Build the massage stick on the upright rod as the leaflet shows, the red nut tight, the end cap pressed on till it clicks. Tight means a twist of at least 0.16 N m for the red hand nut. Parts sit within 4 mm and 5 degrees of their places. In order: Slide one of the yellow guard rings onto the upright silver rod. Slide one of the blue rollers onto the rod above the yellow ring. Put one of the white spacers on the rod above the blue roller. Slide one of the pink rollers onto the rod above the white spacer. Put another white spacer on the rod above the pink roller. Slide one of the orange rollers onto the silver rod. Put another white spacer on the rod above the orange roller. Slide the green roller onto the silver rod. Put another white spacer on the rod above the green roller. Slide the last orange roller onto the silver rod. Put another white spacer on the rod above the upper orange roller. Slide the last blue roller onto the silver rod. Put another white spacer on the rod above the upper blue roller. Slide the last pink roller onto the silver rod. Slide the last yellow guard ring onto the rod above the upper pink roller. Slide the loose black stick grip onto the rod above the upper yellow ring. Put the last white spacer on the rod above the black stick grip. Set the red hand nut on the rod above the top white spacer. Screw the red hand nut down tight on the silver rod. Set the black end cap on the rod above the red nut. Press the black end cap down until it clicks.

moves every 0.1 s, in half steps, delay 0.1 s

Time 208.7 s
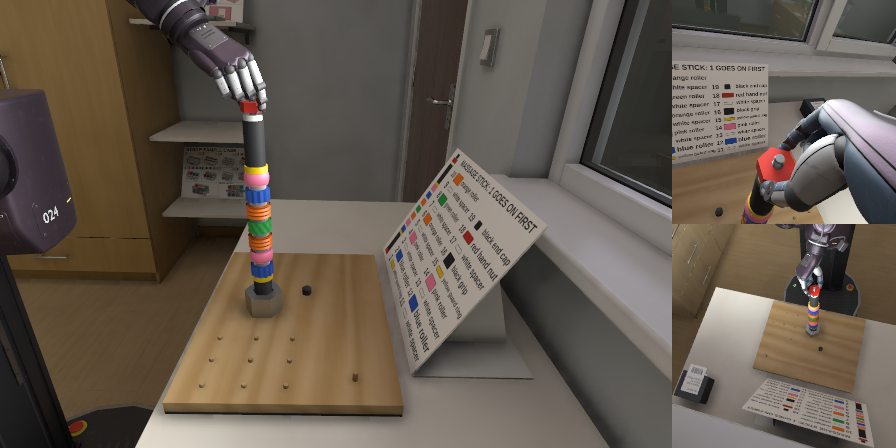C524 R472519401530591530571500430016t512518604i513558606m505536554r492534550l482533545e419465343

R498498499500494500500t500497500i501503500
R500498500500484500500t500495500i501504500
R500500500499472502500t501494500i500507500m500500503r500500502l500500501
R502502501499460502500t501496500m500500504r500500503l500499502
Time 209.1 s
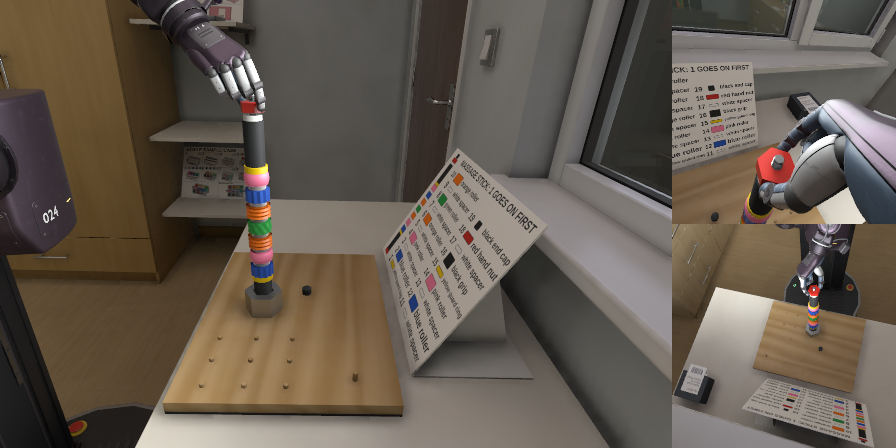C524 R472519401531590529568500427020t511516604i514561606m505536556r492534551l482533546e417464345

R503502500499430502500t501499500i499503499m500500505e536542403
R506500499500400500500r500500503l501499502e561578369
R508500499502380501500l500500501e578610359
R510500497502376501500l500500501
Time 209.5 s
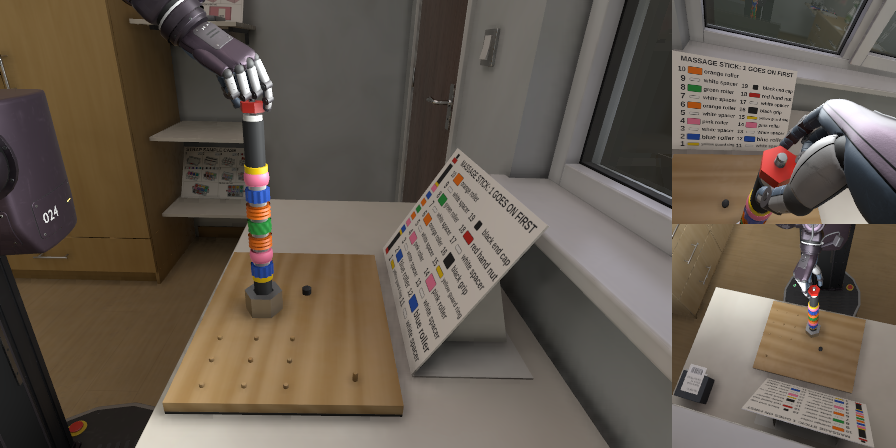C524 R471519401515591539593500463026t512512604i513566605m505536561r492533554l482532548e423472328

R509500501501376498500m500500501l500500501
R508498506501376498500l500500501
R507498507502376501500l500500501
R506500509502374501500t500502500i500498500
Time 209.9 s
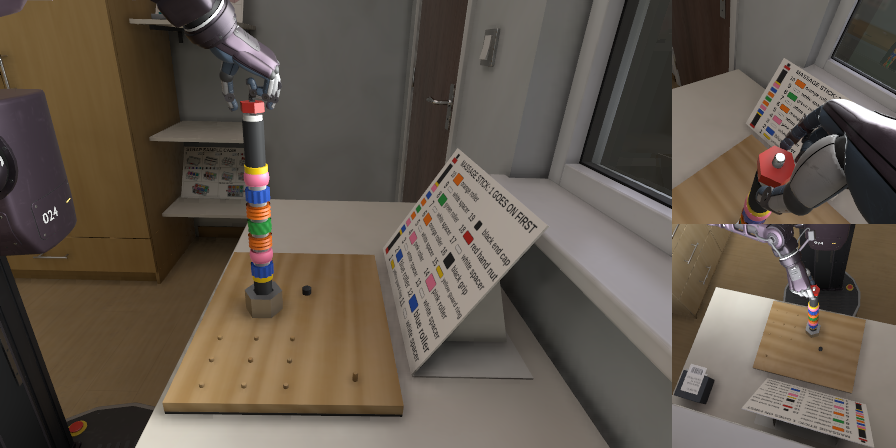C524 R472519401481591537590501543026t512513604i513566605m505536562r492533555l482532549e437493312

R503500510503388500500t500505500i500496500l500500501e568552553
R501500508503410500500e552530559
R497498505501442498500t500504500i500496500
Rt500504500i500496500
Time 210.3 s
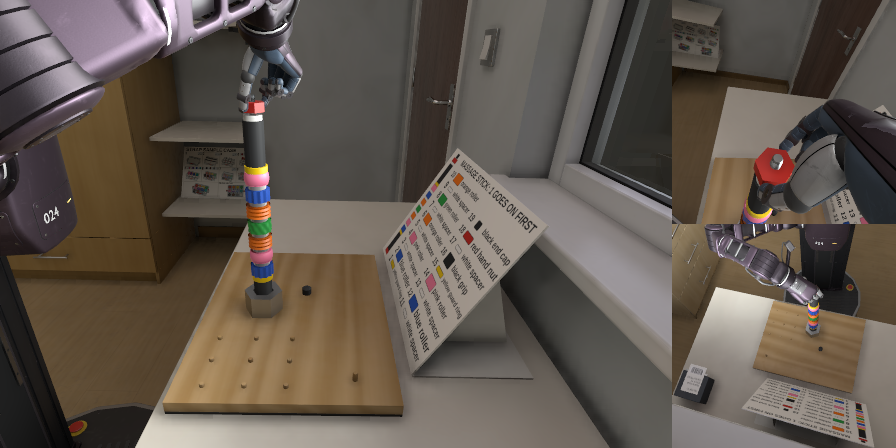C524 R473519401460590516537501593021t513516604i513563605m505536562r492534555l482532550e450504320

R496500499498512499500
R497500498498544499500t500501500i500497500
R495500497498578499500t500503500
R493500495500606500500t501509498i501492498m500500498r500501498l501501498e429450440
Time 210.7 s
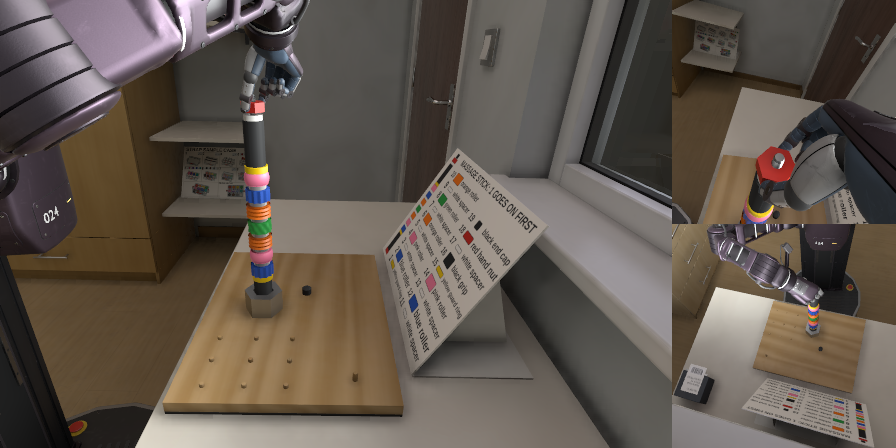C524 R473519401461591515538501592018t512518604i513561605m505536562r492534555l482532550e450504320

R491498496501622498500t502515497i502487497m500500497r500500497
R490498497501622498500
R490498500501624498500t502515497i501486497m500500497r500500498l500500498
R490498503500628500500m500500497r500500498l500500498e438394564
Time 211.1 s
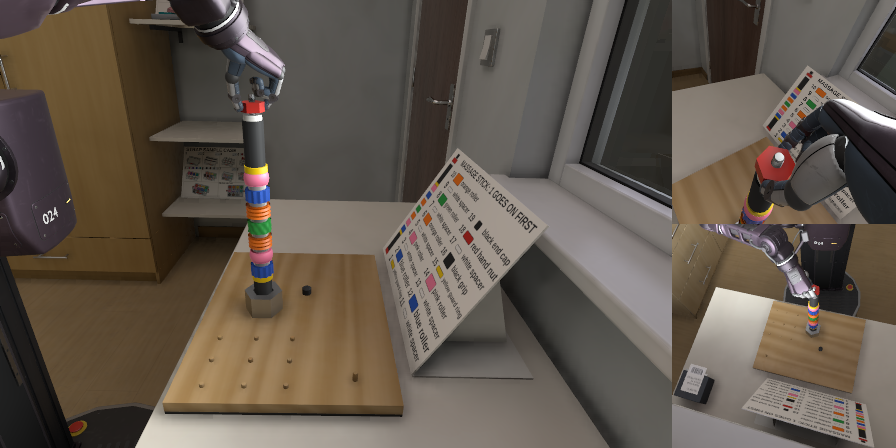C524 R472519401482591537591501542016t512519604i514560605m505536560r492534553l482533548e436492312

R492498504500630500500r500500498e441390601
R492498504498632499500m500500497r500500498l500500498e447398634
R493500507498618499500e446416643
R493500507498596499500t503514497m500500498r500500498e447440631
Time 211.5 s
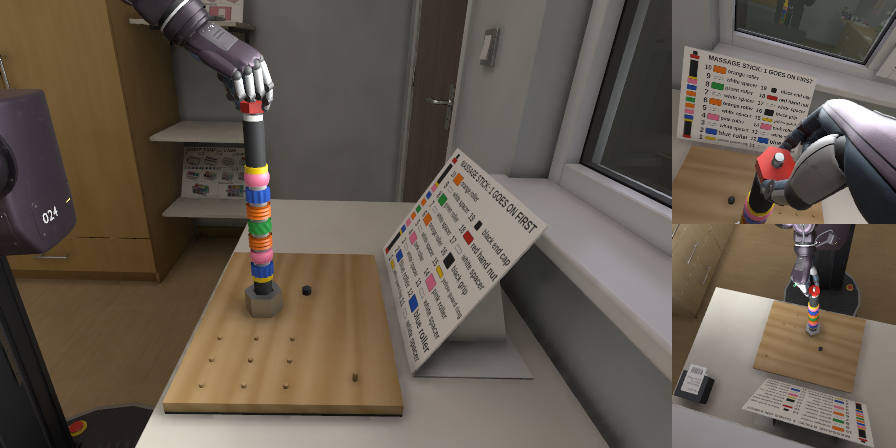C524 R472519401516591539591501459016t512519604i512560605m505536557r492534550l482533546e425472329

R495498504498560499500t501507499i501493499m500500499r500500499e458464590
R499498502498524499500t500499500i500501500m500500501r500500501l500500501
R500498500500502500500t500498500i500502500m500500502
Rt500496500i500504500
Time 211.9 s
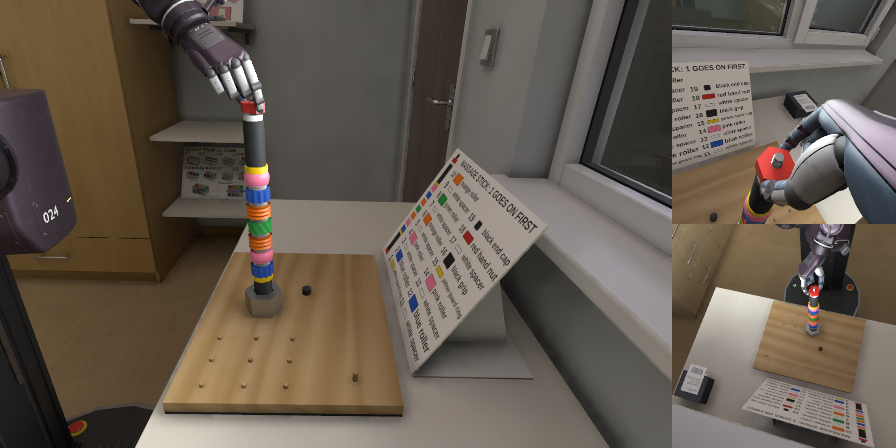C524 R471519401532591527564500423017t511519605i512561605m505536555r492534549l482533545e417464347

R499500502t501494500i500506500m500500503r500500502l500500501
Ri500504500m500500504l500500501
Rt501497500m500500504l500500502
R499500502500494500500m500500503r500500502l500500502
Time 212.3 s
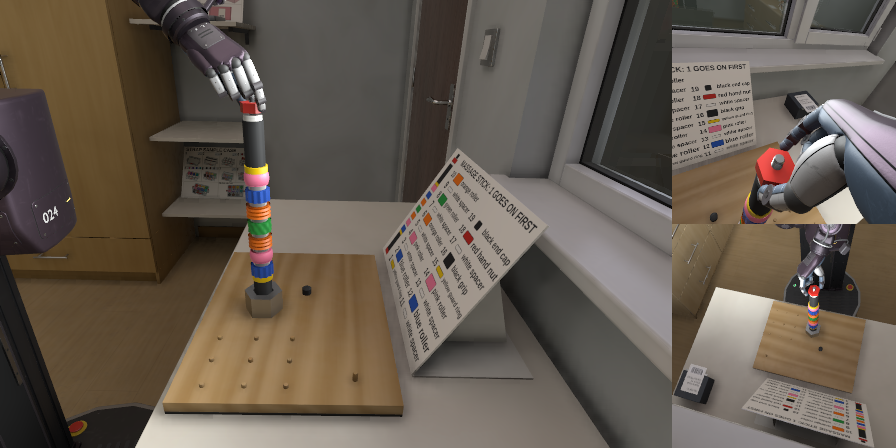C524 R472519401532591528565500424025t512513605i512566605m505536559r492534552l482533547e417464346

R500500500500472500500
R503500500500444500500m500500501l500500501
R504500498499410502500r499500502l501500502e543554381
R506500499500386500500e567590356
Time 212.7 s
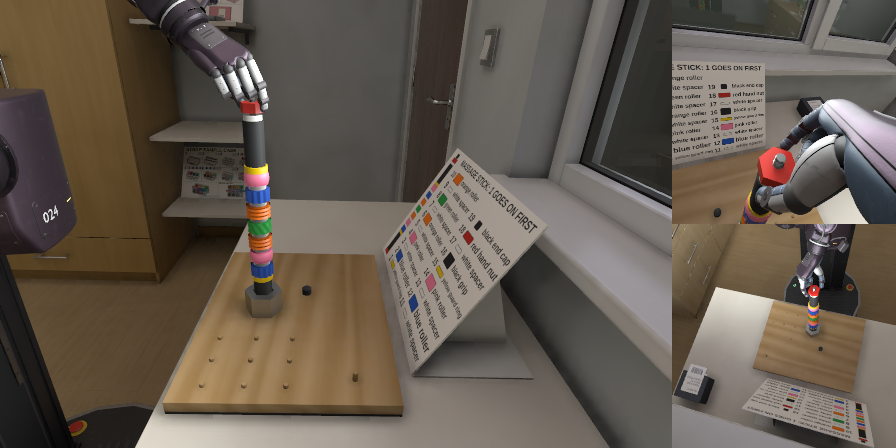C524 R472519401526591533578500437026t512512605i512566605m505536561r492534553l482533548e419466339

R508500499502374501500l500500501e578618362
R510500500502372501500r500500501
R509500501500374500500
R507498507501376498500
